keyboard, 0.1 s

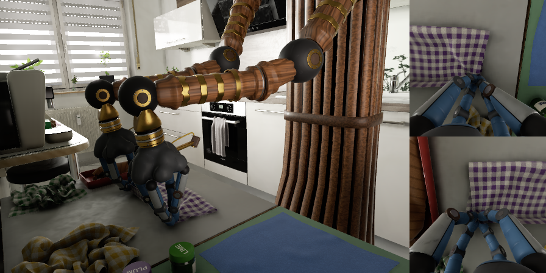R -249 316 802, 14 99 10, -14 12 -98, 5, tips 0 -12 176, 13 0 175, -1 13 175, -8 0 173. L -98 314 598, 14 99 10, 98 -12 -16, 0, tips 0 7 182, 12 0 182, 1 -12 184, -13 1 182. Base. Camera 1100, -1 22 98, 100 5 0

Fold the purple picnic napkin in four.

R> x5
